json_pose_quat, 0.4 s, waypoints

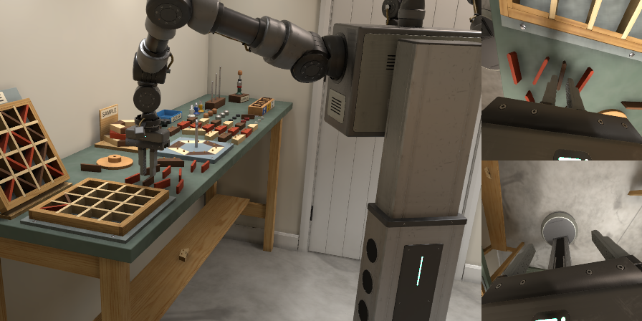R 367 -121 303, 0 0 -100, 0 -100 0, 110. L 160 665 44, 0 0 -100, 46 89 0, 18. Base. Camera -1171 665 505, 93 -18 -30, -18 -98 5
{"right": {"position": [0.367, -0.121, 0.303], "rotation": [0.000, -1.000, 0.000, 0.000], "gripper": 0.110}, "left": {"position": [0.160, 0.665, 0.044], "rotation": [0.002, 0.235, 0.972, 0.001], "gripper": 0.018}, "base": [0.000, 0.000, 0.000]}

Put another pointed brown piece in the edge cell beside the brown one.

{"left": {"position": [0.159, 0.664, 0.022]}}
